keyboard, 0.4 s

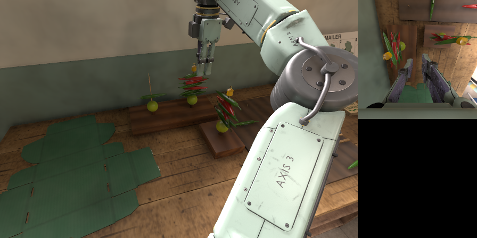R 75 243 543, -1 100 0, 31 1 -95, 21. Base. Camera 1357, 0 65 76, 100 0 0

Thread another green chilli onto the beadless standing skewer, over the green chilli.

> d109 f8 s17 q1
